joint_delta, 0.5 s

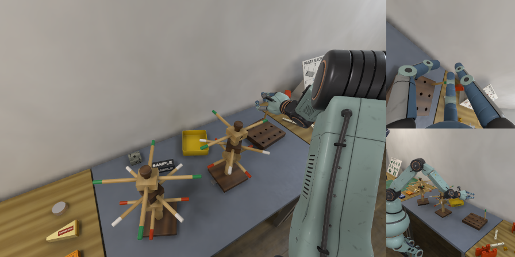R joints 53 34 101 -57 -47 101, 523 -467 264, 91 -23 -33, -6 -89 46, 28, tips 0 -32 146, 12 12 156, -15 8 156. Torso joints 273. Base. Head -29 42. Camera 46 170 730, 65 -35 -67, -48 -88 0

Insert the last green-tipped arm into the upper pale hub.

R556707302511380670499t500500500i502501500m500500500 B500500500 E501500
